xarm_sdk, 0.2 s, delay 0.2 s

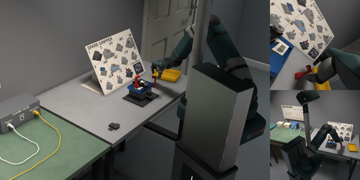R 145 671 89, 16 29 -95, -2 96 29, 22, tips 15 21 125, 15 72 126, 6 43 74. Base. Camera -1063 -760 1017, 52 70 -49, 82 -57 6
arm.set_servo_cartesian([145.4, 671.5, 89.1, 163.1, 9.0, 178.5])
arm.set_gripper_position(193)
arm.move_thumb(15.3, 21.1, 124.6)
arm.move_index(15.1, 72.3, 125.9)
arm.move_middle(6.3, 43.3, 74.0)
base.move(0.0, 0.0, 0.0)

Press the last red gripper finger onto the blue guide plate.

arm.set_servo_cartesian([149.7, 670.3, 89.0, 162.9, -4.6, 167.9])
arm.set_gripper_position(180)
arm.move_thumb(15.4, 22.6, 124.6)
arm.move_index(15.0, 72.0, 125.9)
arm.move_middle(6.3, 43.5, 74.2)
